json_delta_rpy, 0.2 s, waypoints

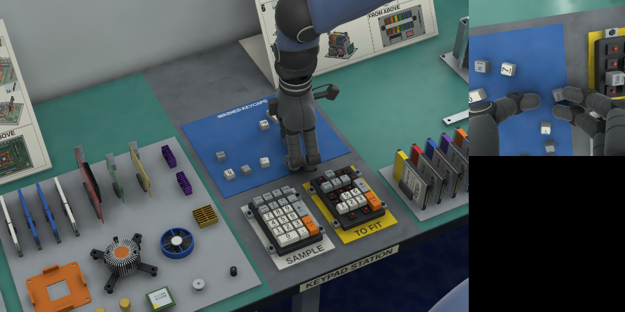R 763 34 861, 0 0 -100, -100 7 0, 24, tips 0 -21 159, 15 32 161, -15 20 160. Camera -237 438 1964, 67 -19 -72, -31 -95 -3

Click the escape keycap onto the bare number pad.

{"arm": {"position": {"x": -0.7, "y": 0.0, "z": -1.7}, "rotation": {"roll": 0.1, "pitch": -0.1, "yaw": 0.0}, "grip": 0.17, "thumb": {"thumb_x": 0.0, "thumb_y": 0.1, "thumb_z": 0.0}, "index": {"index_x": 0.0, "index_y": 3.9, "index_z": 0.8}, "middle": {"middle_x": 0.0, "middle_y": 0.1, "middle_z": -0.1}}}
